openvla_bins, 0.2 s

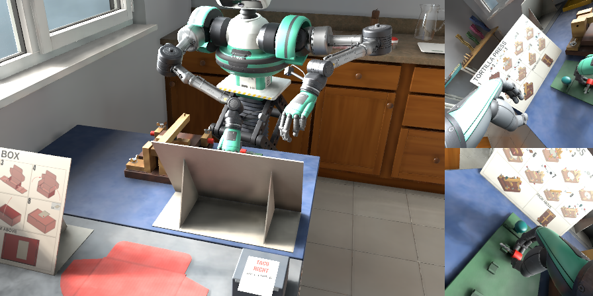R 41 70 1524, -1 88 47, -19 46 -87, 14, tips 15 32 124, 23 62 125, 6 61 125, -10 40 60, -21 40 54. L 217 -42 1325, 0 89 46, 68 -33 65, 30, tips 15 -24 124, 24 -69 125, 6 -69 126, -10 -40 66, -22 -39 59. Base. Camera 1542, 0 -89 -46

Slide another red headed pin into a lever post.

128 122 125 128 128 128 0 128 128 128 128 128 128 128 128 128 128 128 127 128 128 127 128 128 128 128 128 128 80 128 128 128 128 128 128 128 128 128 128 128 128 128 128 128 128 128 128
